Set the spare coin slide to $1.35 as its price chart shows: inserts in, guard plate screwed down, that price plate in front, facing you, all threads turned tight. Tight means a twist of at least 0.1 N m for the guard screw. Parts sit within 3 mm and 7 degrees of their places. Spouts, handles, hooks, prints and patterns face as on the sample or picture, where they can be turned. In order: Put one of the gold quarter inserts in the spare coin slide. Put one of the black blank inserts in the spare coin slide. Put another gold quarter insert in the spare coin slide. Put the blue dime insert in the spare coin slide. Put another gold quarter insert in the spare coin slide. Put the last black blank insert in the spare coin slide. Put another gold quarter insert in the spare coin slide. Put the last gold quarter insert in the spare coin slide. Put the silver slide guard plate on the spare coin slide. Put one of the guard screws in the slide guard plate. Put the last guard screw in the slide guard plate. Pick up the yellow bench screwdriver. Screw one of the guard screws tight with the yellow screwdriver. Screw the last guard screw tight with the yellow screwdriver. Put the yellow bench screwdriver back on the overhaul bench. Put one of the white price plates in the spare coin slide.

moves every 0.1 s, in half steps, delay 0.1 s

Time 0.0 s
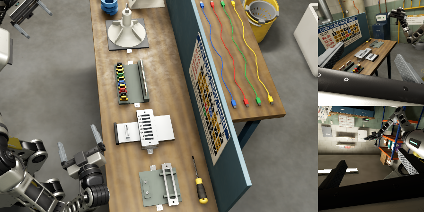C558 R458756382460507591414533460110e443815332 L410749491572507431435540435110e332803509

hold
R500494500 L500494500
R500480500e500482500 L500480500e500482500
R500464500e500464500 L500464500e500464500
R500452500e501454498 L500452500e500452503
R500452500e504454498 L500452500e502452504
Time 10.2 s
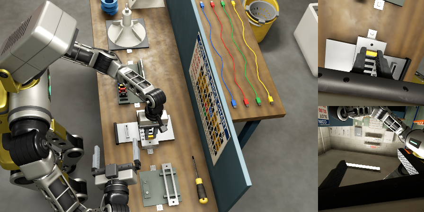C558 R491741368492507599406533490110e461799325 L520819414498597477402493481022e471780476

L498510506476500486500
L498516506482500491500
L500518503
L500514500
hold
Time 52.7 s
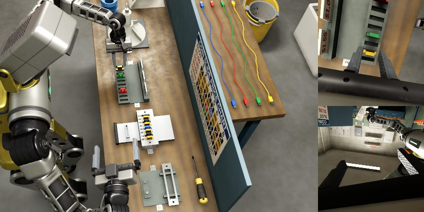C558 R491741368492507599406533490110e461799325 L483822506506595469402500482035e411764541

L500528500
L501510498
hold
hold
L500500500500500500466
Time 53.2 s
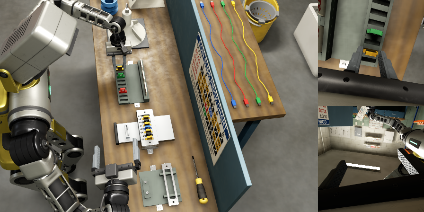C558 R491741368492507599406533490110e461799325 L483827506506595470402500482035e410765541

hold
hold
hold
R507510501494500501460e494496488 L500484500
R519528502484502500460e488486467 L500456500
R530544504474504500465e481472447 L506436489
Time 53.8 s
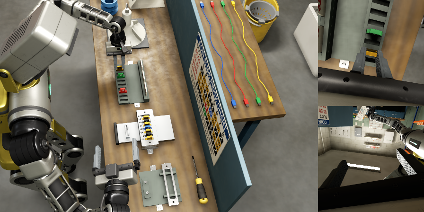C558 R491741368492508599406533489090e460798324 L483826506505595470402500482022e410765541

R539554505466504501500e478460434 L516436470502500501500
R542558505463506502500e481448434 L528454445503500502500
R543560503463506502500e492452448 L538480426505500504500
R544560502464506500500e506462469 L541496415506500505500
R544560502464506500500 L545502413506500505500
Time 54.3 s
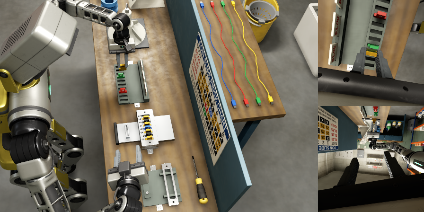C558 R501755370495537593405528484055e456788310 L488813496504596472402499482022e420768539

R542558502463506502500 L547502412505500504500
R542558502463504502500e519454476 L545500411505500504500
R543558501463504502500e519450476 L544500412506500502500
R543558501464506500500 L544500412506500502500
R543556501464506500500 L544500412505500504500
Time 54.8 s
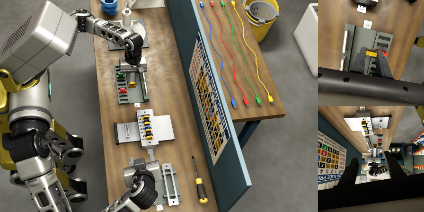C558 R513771370497566575404520479055e461777304 L500813472500597477402496482022e443777525

R543556501463506502500 L544500415505498504500
R541556499463506502500 L544502415505498504500
R541554499464506500500e538486520 L541504415506500502500
R541554499464506500500e538482520 L533508429
R542554498464506500500e540486527 L521516451502500501500
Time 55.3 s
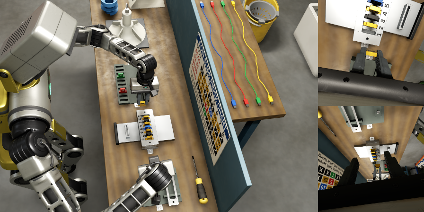C558 R524786370500587549403512479055e471773308 L511814449496598483402493481022e462777506

R541554499463504502500e540484529 L511516473
R541554499463504502500e541488535 L504508488
R540552498464504500500
R540550498466504501500e536492541
R535542497470504499500e533486536
